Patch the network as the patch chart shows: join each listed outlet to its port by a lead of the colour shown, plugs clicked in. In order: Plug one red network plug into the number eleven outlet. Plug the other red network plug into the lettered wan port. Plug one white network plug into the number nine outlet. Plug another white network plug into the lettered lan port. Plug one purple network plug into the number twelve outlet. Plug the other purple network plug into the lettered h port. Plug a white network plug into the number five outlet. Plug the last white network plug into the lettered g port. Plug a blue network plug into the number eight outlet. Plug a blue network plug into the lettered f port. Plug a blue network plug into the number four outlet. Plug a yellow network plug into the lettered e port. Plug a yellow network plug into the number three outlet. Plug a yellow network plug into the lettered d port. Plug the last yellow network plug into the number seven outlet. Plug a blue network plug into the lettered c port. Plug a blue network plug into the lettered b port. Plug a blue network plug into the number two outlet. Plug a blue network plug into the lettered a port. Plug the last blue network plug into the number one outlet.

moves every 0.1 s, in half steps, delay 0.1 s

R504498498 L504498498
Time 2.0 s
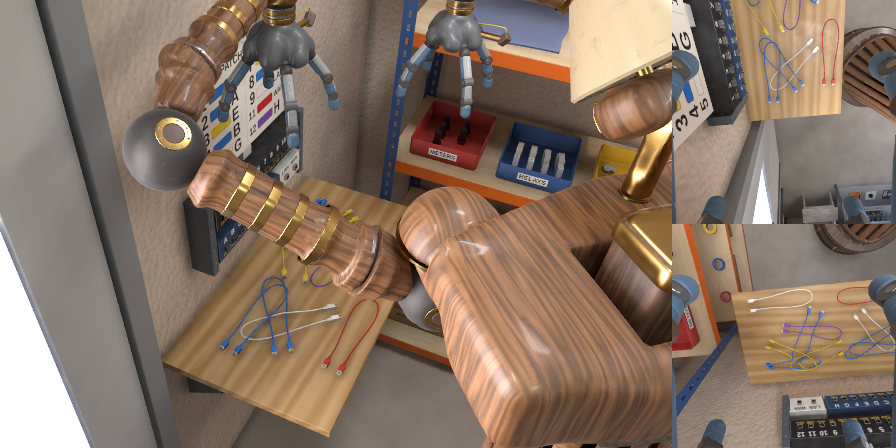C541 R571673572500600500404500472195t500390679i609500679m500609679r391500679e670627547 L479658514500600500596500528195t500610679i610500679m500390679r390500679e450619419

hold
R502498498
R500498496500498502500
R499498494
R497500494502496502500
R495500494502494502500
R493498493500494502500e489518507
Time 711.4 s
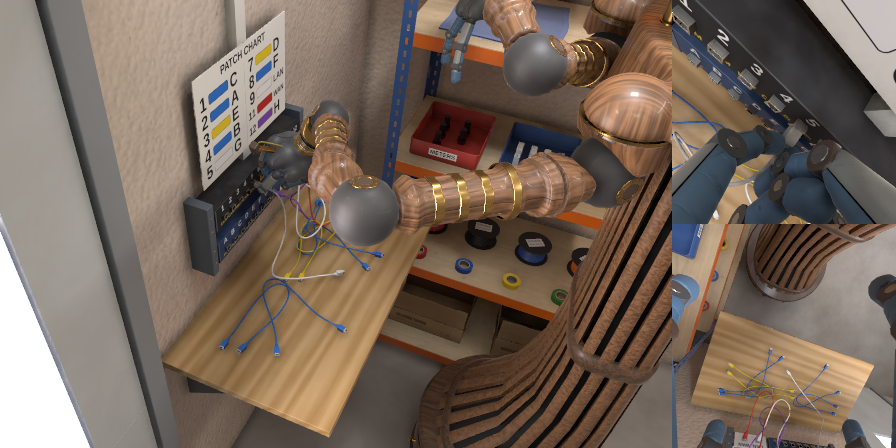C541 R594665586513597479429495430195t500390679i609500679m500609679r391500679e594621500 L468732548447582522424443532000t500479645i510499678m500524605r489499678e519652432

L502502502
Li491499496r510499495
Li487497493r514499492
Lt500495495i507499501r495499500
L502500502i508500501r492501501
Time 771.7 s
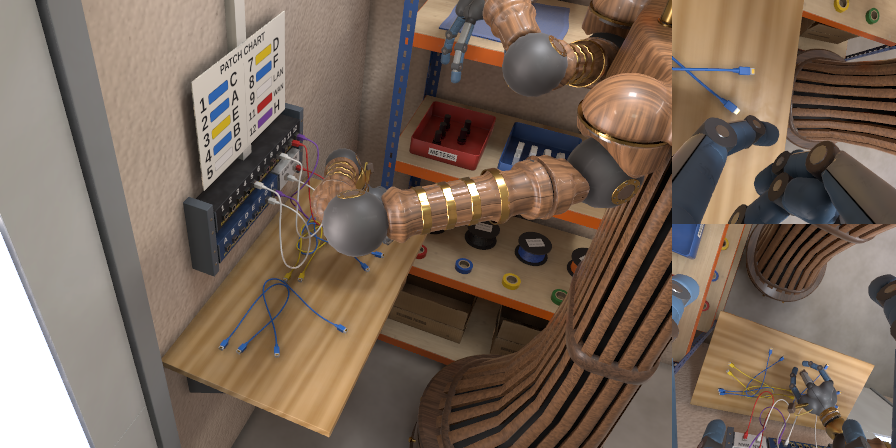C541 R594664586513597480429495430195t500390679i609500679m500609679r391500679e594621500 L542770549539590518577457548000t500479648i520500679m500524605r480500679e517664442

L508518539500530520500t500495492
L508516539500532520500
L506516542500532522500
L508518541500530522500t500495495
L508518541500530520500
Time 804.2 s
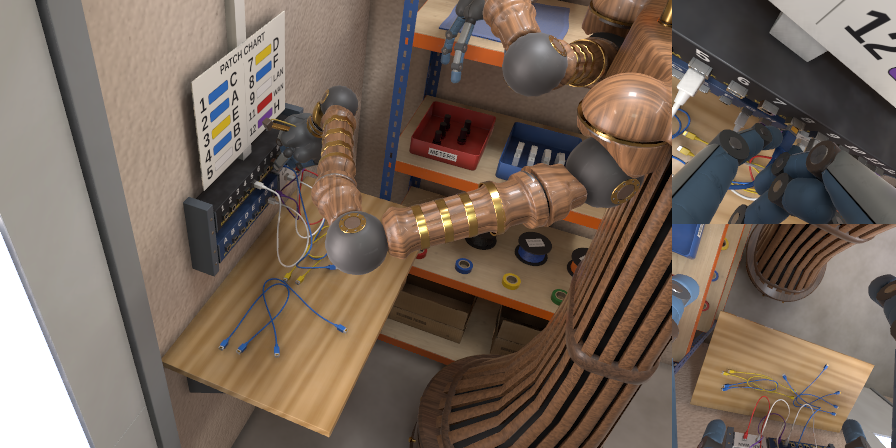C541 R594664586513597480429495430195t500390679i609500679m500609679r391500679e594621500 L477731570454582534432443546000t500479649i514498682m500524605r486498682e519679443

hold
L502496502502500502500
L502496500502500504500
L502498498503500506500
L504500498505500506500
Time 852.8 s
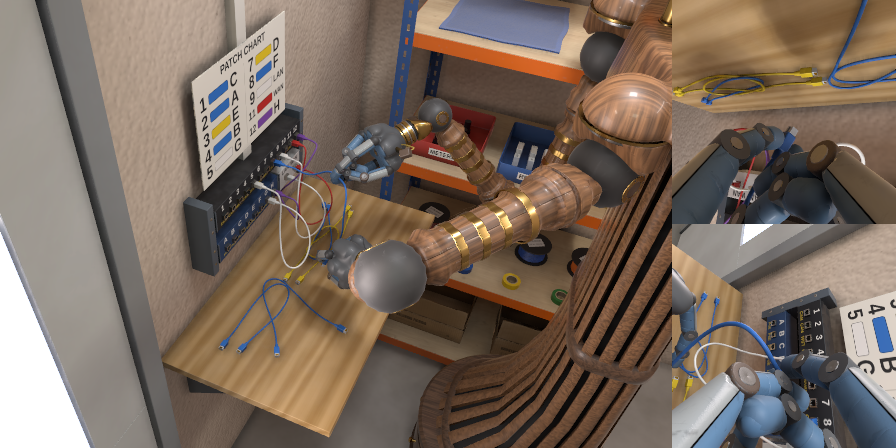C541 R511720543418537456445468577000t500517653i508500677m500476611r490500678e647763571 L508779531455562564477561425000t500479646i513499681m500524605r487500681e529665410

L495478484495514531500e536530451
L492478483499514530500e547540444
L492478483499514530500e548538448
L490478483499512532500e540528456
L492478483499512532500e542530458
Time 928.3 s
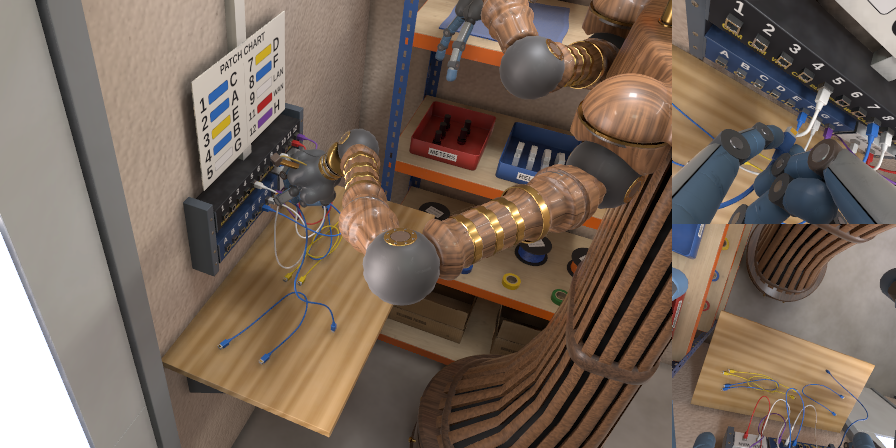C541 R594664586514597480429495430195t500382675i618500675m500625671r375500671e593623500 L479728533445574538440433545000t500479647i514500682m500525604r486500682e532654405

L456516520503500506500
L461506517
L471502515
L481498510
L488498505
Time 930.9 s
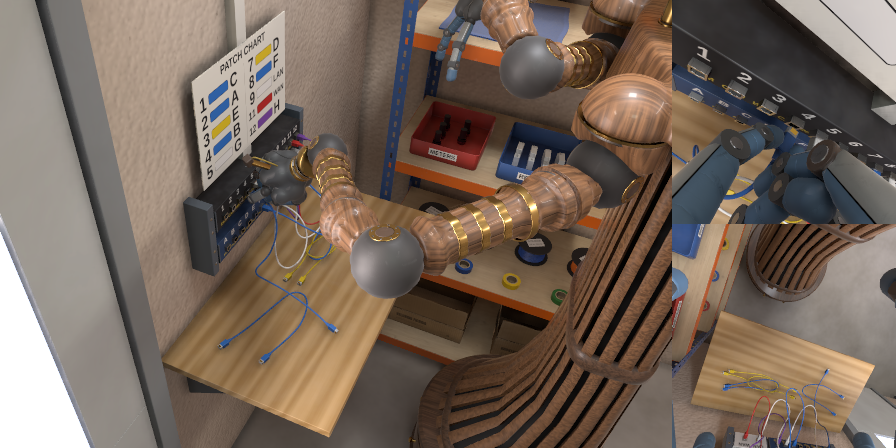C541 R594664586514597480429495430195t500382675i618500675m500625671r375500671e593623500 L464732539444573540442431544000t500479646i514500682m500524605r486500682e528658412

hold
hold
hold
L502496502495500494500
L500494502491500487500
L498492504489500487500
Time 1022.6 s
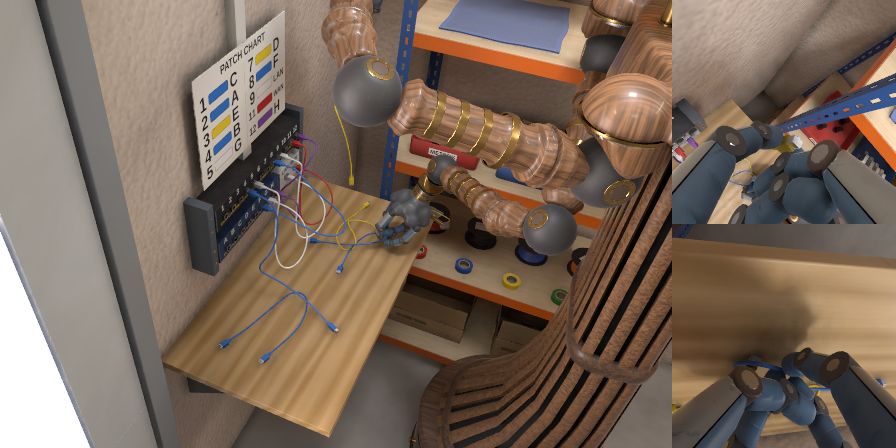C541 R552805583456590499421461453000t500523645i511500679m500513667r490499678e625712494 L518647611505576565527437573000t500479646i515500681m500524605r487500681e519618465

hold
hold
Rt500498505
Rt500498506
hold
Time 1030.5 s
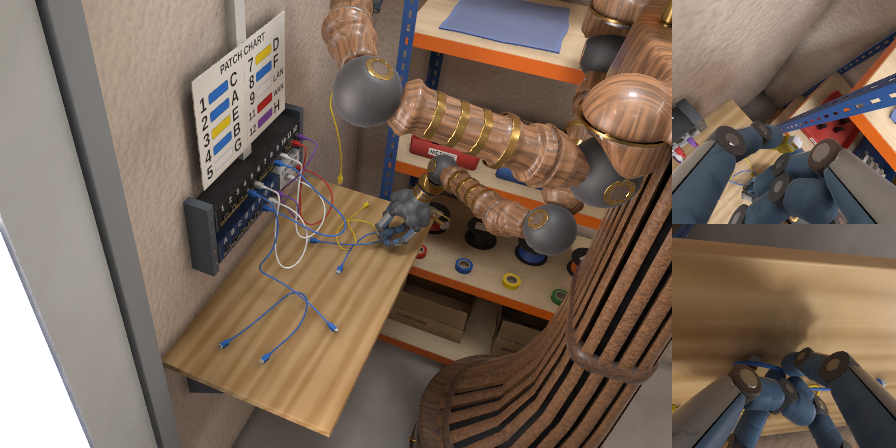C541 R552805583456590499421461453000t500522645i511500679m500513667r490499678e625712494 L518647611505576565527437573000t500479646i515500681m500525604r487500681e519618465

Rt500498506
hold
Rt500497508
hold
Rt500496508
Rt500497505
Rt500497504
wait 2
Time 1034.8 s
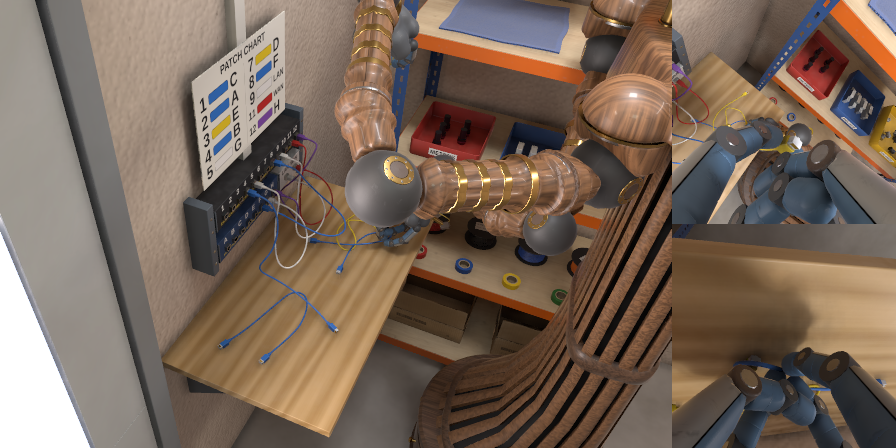C541 R552805583456590498421461453000t500523645i511500679m500513668r490499678e625712494 L537655562520576562537436567000t500479645i515500681m500524605r487500681e525634421

L495520420495510494500
L489518421495512492500
L483518423495512492500
Rt500498505 L477518426495512494500
L476516428496512496500e521528468
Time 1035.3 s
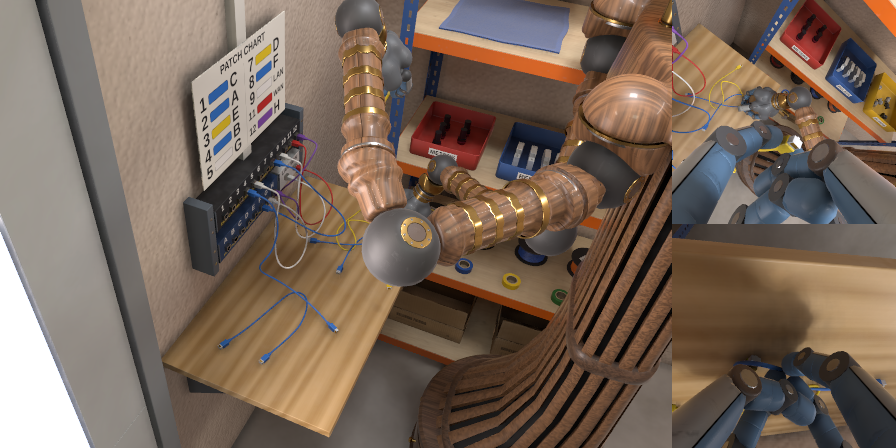C541 R552805583456590498421461453000t500523645i511500679m500513668r490499678e625712494 L534660539530576557540435565000t500479646i515500681m500525604r487500681e532647406

Rt500497507 L474512430496512498500e520524472
L472510432496512498500e518524474
L470510434498512498500e518522476
Rt500498504 L466508435498512500500
R502498500 L466508437498514500500
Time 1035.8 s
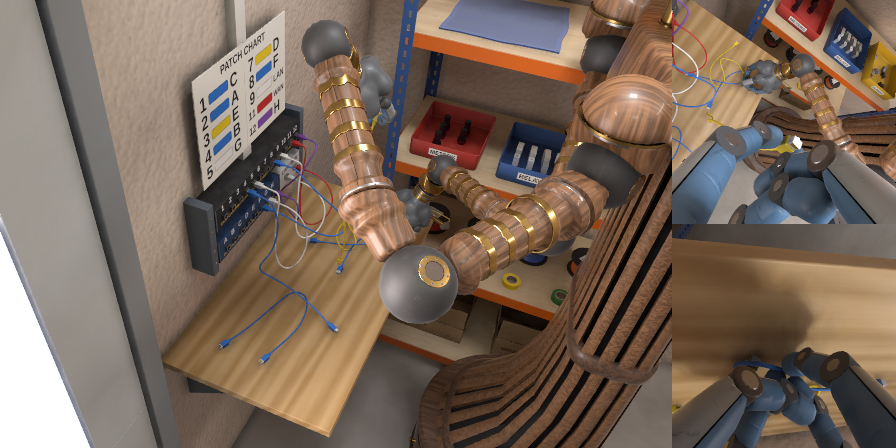C541 R552805583456590499421461453000t500523645i511500679m500513668r490500678e625712494 L527664521537576553545435562000t500479645i515500681m500524605r487500681e538655397

L469508441498512500500
L469506447498510500500
L474504452498510500500
Rt500497506 L481504462498508500500
L485502469498506500500
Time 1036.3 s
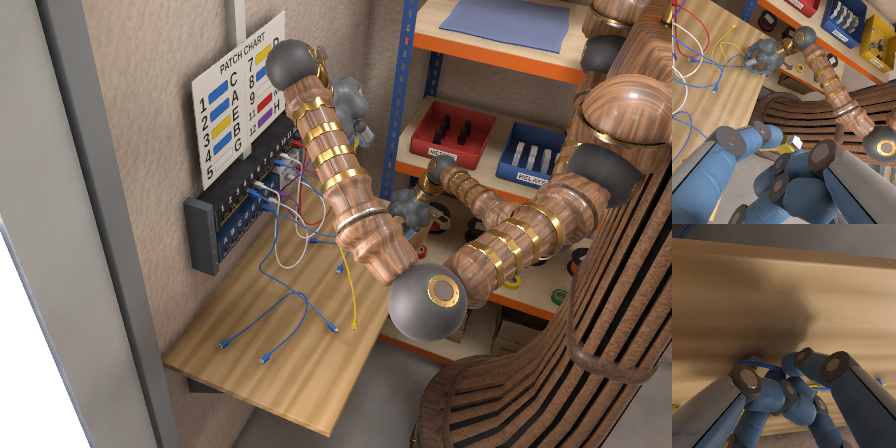C541 R552805583456590499421461453000t500523645i511500679m500513668r490499678e625712494 L517666503543576548552435556000t500479646i515500681m500525604r487500681e541659394

Rt500497508 L488502479498504500500e504488496
Rt500497507 L493500487498504500500e503478494
Rt500498504 L499498494e504486496
Rm500486490
hold
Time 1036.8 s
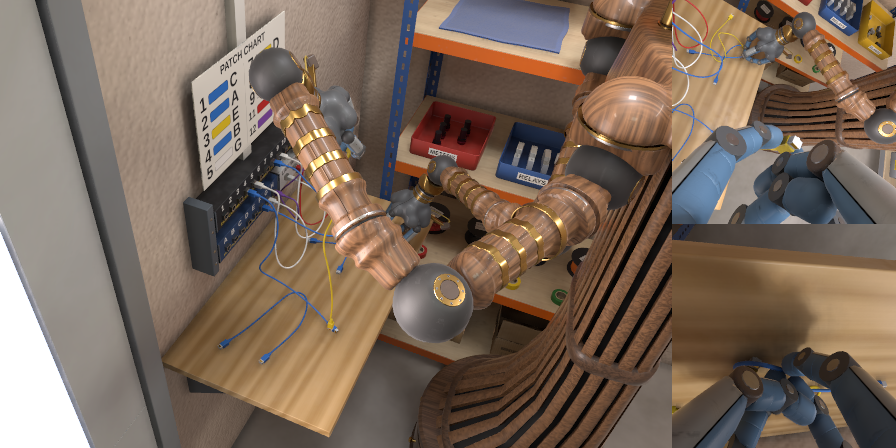C541 R552805583456590499421461453000t500523645i511500679m500513668r490500678e625712494 L514667497546576546554435554000t500479645i515500681m500524605r487500681e542657392

L504502502
Rm500486490
Rt500497506
hold
Rt500488517i508500501r492500501
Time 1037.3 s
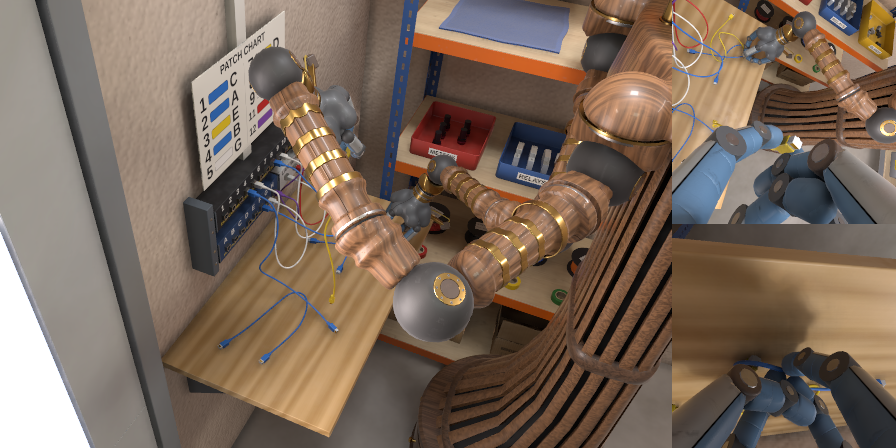C541 R552805583456590498421461453000t500523645i511500679m500513668r490500678e625711494 L514667496545576546554436554000t500479646i515500681m500525604r487500681e542657392

Rt500480522
Rt500489507
Rt500489506i508500500r492500500
Rt500489506i505500499m500486489r494500500
Rt500489506m500487489
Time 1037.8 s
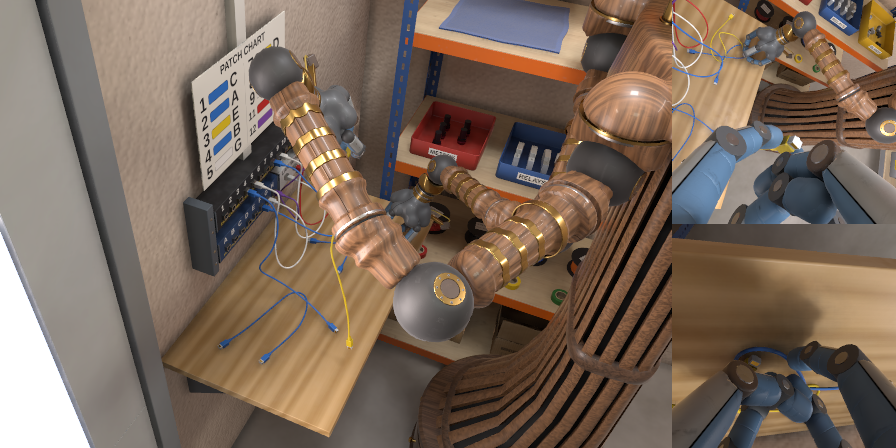C541 R552805583456590499421461453000t500519645i518500680m500510667r483500679e625711494 L514667497545576546554436554000t500479645i515500681m500524605r487500681e542657392

Rt500488509m500487489
Rt500486511m500487488
Rt500485514m500487488
Rt500484516m500487488
Rt500483518m500488488
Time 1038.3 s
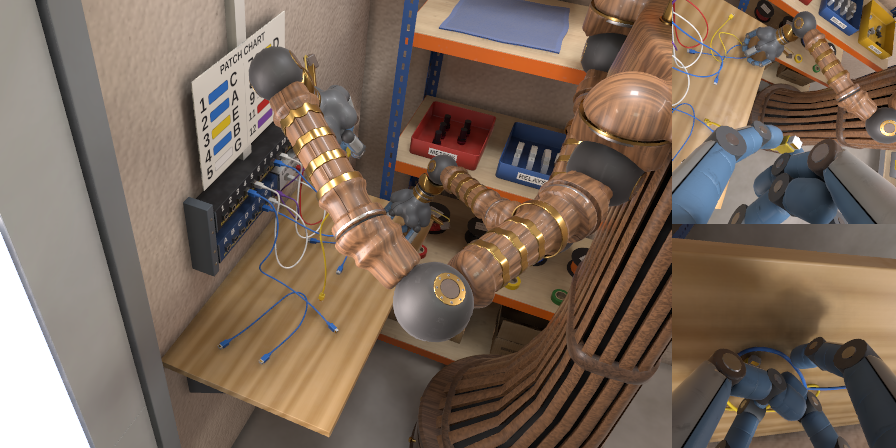C541 R552805583456590499421461453000t500509642i522500679m500501662r478500679e625711494 L514667497545576546554436554000t500479646i515500681m500525604r487500681e542657392

Rt500482519m500488488
Rt500480521m500488488
Rt500479522m500488488
Rt500478524m500488488
Rt500477524
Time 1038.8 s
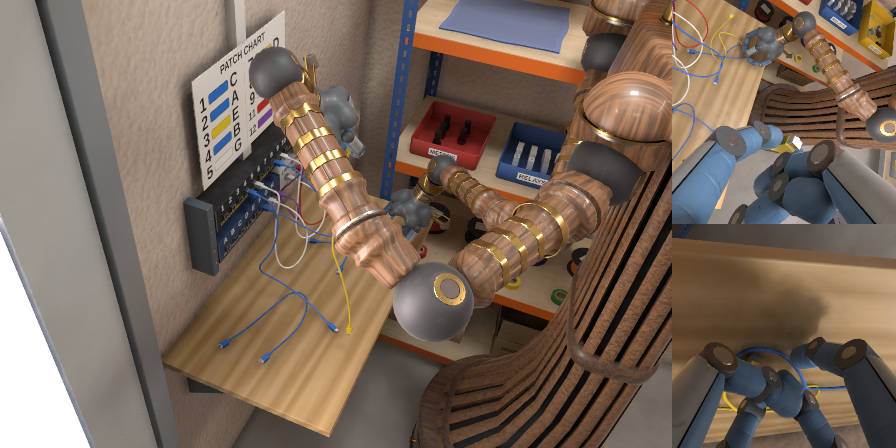C541 R552805583456590499421461453000t500505642i522500679m500498661r478500679e625711494 L514667497545576546554436554000t500479645i515500681m500524605r487500681e542657392

Rt500477524m500488487
Rt500477524m500488488
Rt500484514m500487488
Rt500486510m500487488
Rt500486510
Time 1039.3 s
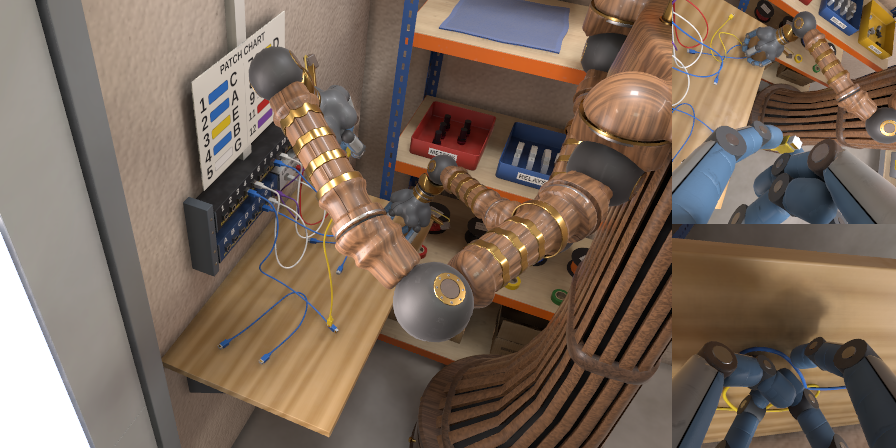C541 R552805583456590499421461453000t500498647i522500679m500498665r478500679e625711494 L514667497545576546554436554000t500479646i515500681m500525604r487500681e542657392

Rt500485511m500487487
Rt500484513m500487487
Rt500484514
Rt500479519m500488487
Rt500477521
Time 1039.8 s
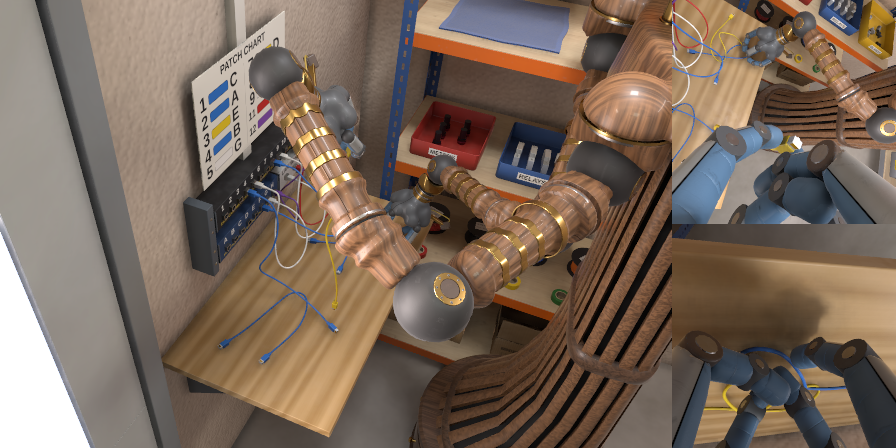C541 R552805583456590499421461453000t500492645i522500679m500493662r478500679e625711494 L514667497545576546554436554000t500479645i515500681m500524605r487500681e542657392

Rt500480519m500487487
Rt500482517m500487487
Rt500487511m500488487
Rt500490509m500489486
Rt500490509m500491488
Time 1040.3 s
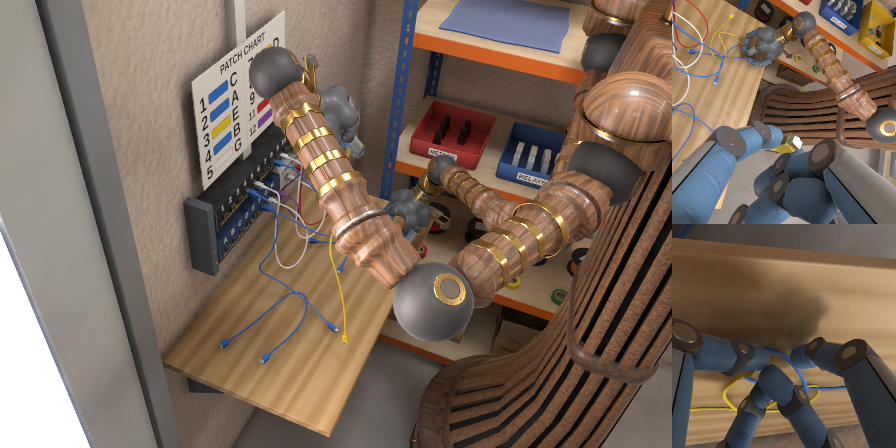C541 R552805583456590499421461453000t500467668i522500679m500483652r478500679e625711494 L514667497545576546554436554000t500479646i515500681m500525604r487500681e542657392

Rt500490507m500494490
Rm500497492
Rt500490505
Rt500486506m500499494
Rt500483506m500499494
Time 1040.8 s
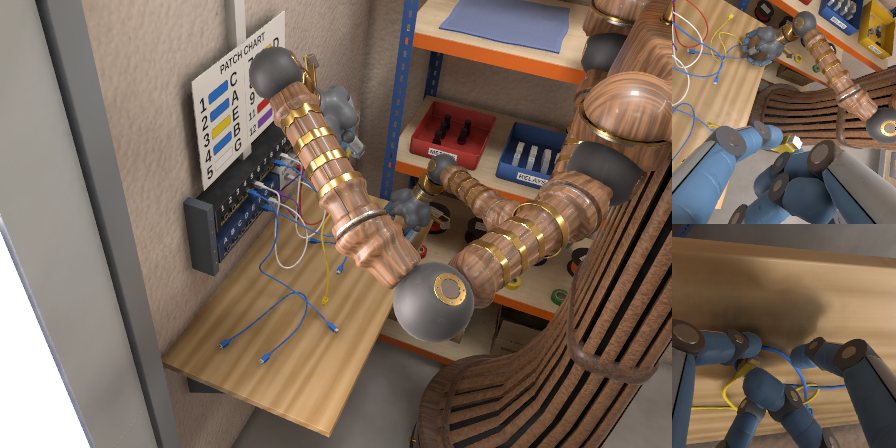C541 R552804583456590499421461453000t500458677i522500679m500473636r478500679e625711494 L514667496545576546554436554000t500479645i515500681m500524605r487500681e542657392

Rt500481505m500500494
Rt500479504m500500494
Rt500479502m500500494
Rm500500494
Rt500482500m500500494
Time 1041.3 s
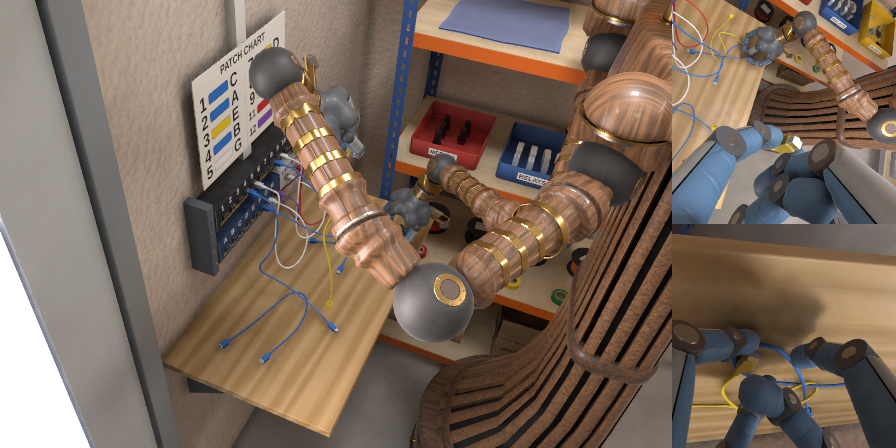C541 R551804583456590499421461453000t500455679i522500679m500473628r478500679e624710494 L514667496545576546554436554000t500479646i515500681m500525605r487500681e542657392

Rt500486501m500500494
Rt500491501m500500494
Rt500497503m500501494
Rt500502505m500501494
Rt500505506m500501495
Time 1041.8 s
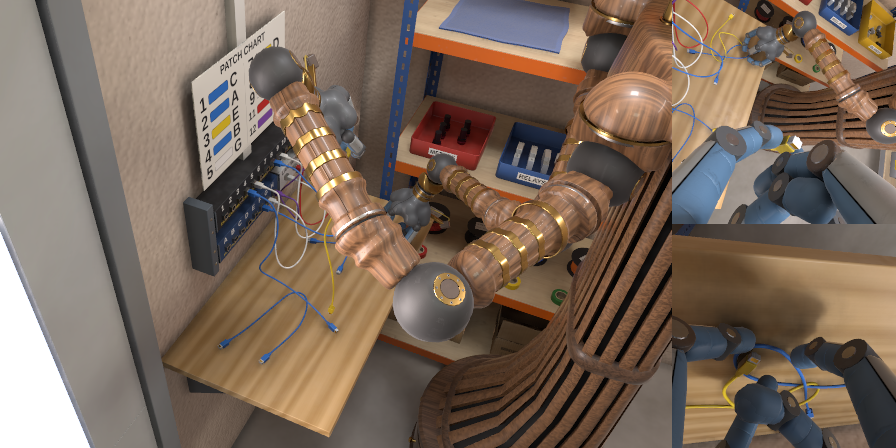C541 R552804583457590499421461453002t500452676i522500679m500473618r478500679e625711494 L514667497545576546554436554000t500479645i515500681m500524605r487500681e542657392

Rt500506505
Rt500502504
Rt500495502
Rt500486499
Rt500489497
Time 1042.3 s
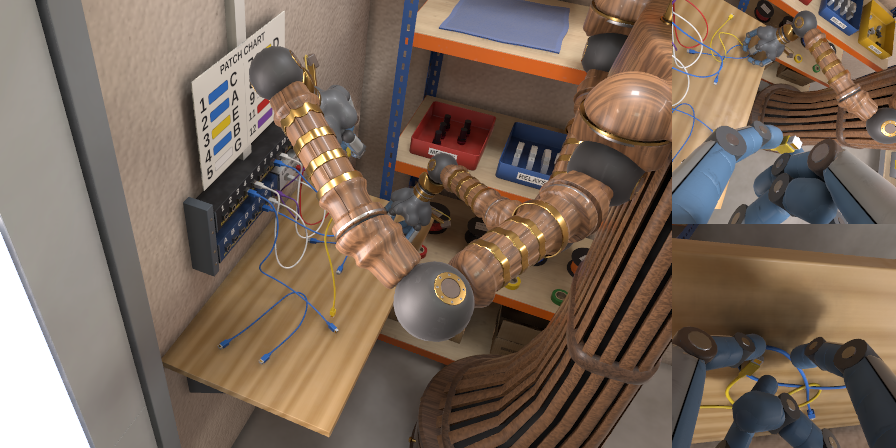C541 R552804583457590499420462453000t500462680i522500679m500474613r478500679e625711494 L514667497545576546554436554000t500479646i515500681m500525604r487500681e542657392

Rt500488497
Rt500485499m500503511
Rt500484502m500505514
Rt500485505m500506514
Rt500494507m500507514
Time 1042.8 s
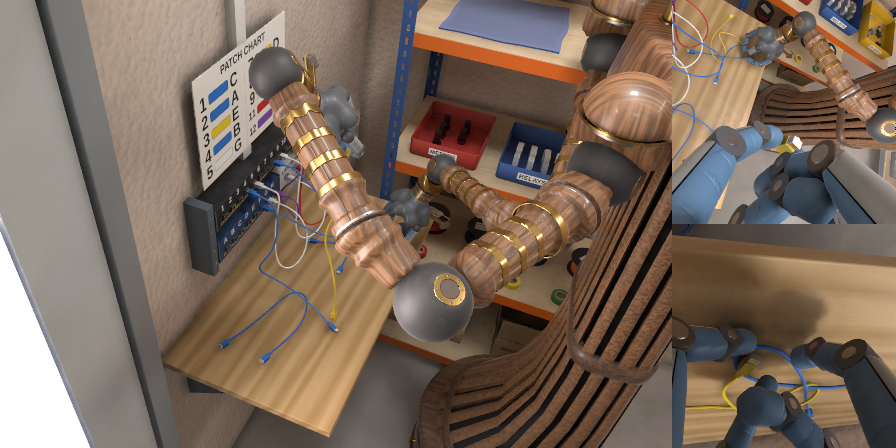C541 R552804583456590499421461453003t500453675i522500679m500475618r478500679e625711494 L514667496545576546554436554000t500479645i515500681m500524605r487500681e542657392

Rt500504506m500508514
Rt500507505m500508513
Rt500506505m500509513
Rt500501504m500510513
Rt500492502m500511512
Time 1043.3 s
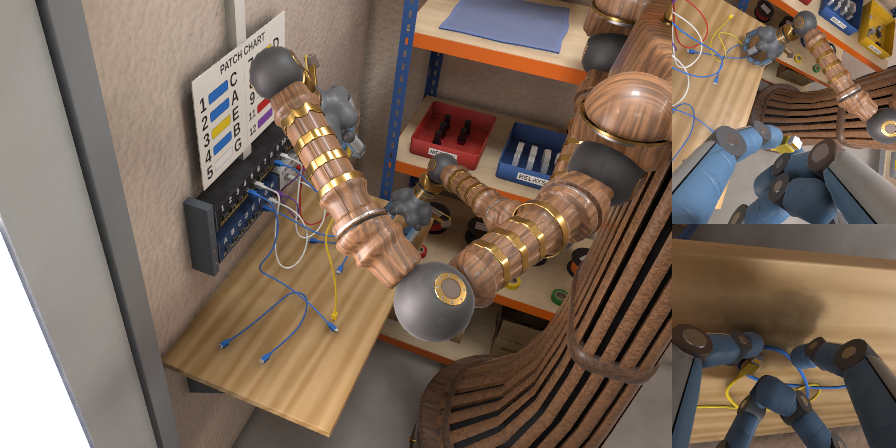C541 R552804583457590499420462453006t500461680i522500679m500487641r478500679e625711494 L514667497545577546554436554000t500479646i515500681m500525604r487500681e542657392

Rt500486498m500511512
Rt500493495m500512511
Rt500493494m500513511
Rt500490495m500513510
Rt500487499m500514510
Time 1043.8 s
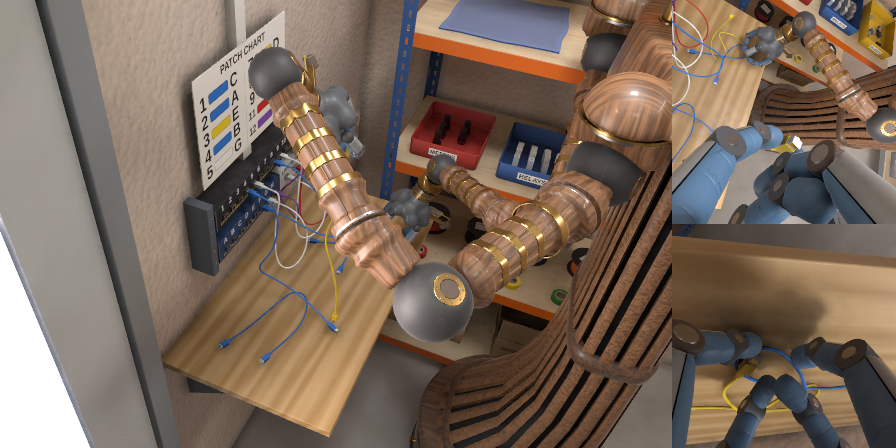C541 R552805583457590499421461453024t500458676i522500679m500502658r478500679e625711494 L514667496545576546554436554000t500479645i515500681m500524605r487500681e542657392

Rt500487504m500515509
Rt500504503m500515508
Rt500492505m500492500
Rt500489505m500486491
Rt500501504m500485491
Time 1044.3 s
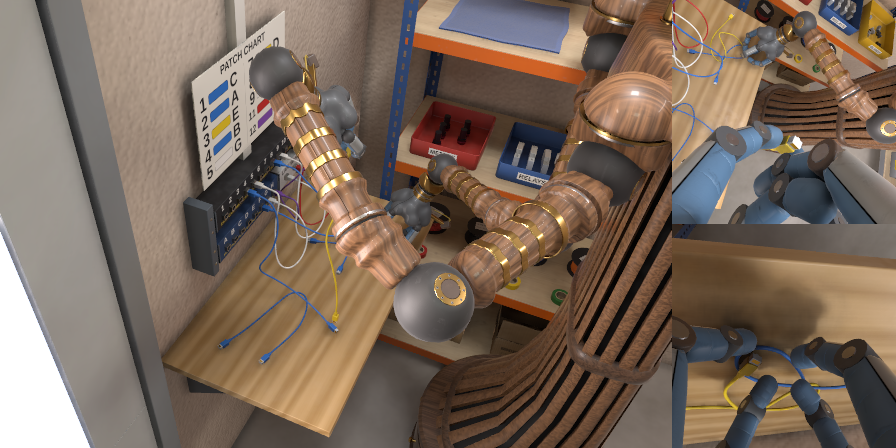C541 R552804583457590499421461453049t500453675i522500679m500522672r478500679e625711494 L514667496545576546554436554000t500479646i515500681m500525604r487500681e542657392

Rt500508503m500486489
Rt500512502m500487489
Rt500512501m500488488
Rt500502503m500488488
Rt500489504m500489487
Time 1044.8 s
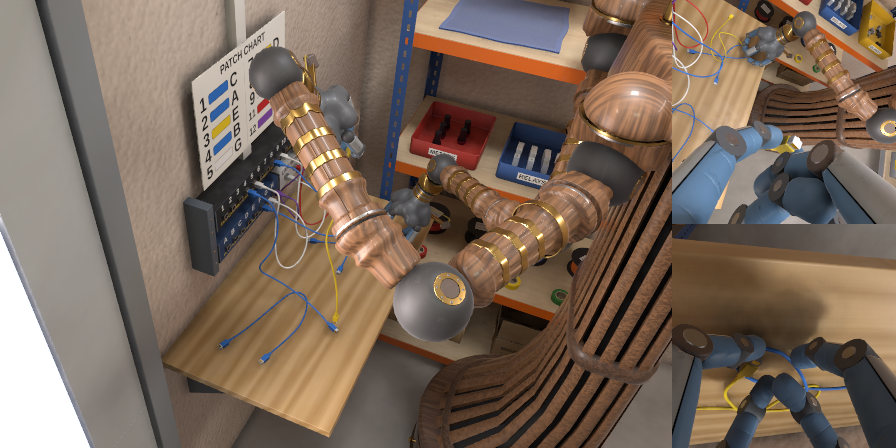C541 R552805583457590499421461453014t500464678i522500679m500498655r478500679e625711494 L514667497545576546554436554000t500479645i515500681m500524605r487500681e542657392

Rt500477503m500490487
Rt500481501m500491487
Rt500483500m500491486
Rt500482499m500492486
Rt500480501m500493486
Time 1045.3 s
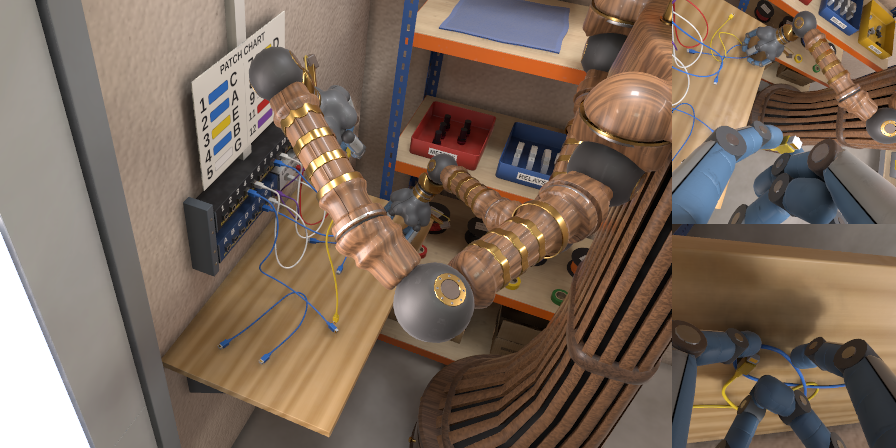C541 R552804583456590499421461453007t500457678i522500679m500483636r478500679e625711494 L514667496545576546554436554000t500479646i515500681m500525604r487500681e542657392

Rt500480503m500494486
Rt500490504m500496487
Rt500500504m500498490
Rt500509503
Rt500512502
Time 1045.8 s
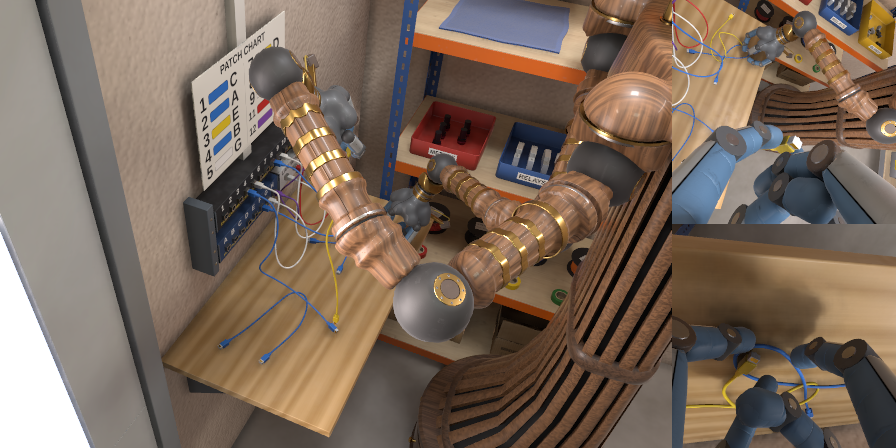C541 R552804583456590499421461453004t500451676i522500679m500475617r478500679e625711494 L514667496545576546554436554000t500479645i515500681m500524605r487500681e542657392

Rt500513501
Rt500505502
Rt500492503
Rt500478503
Rt500481502
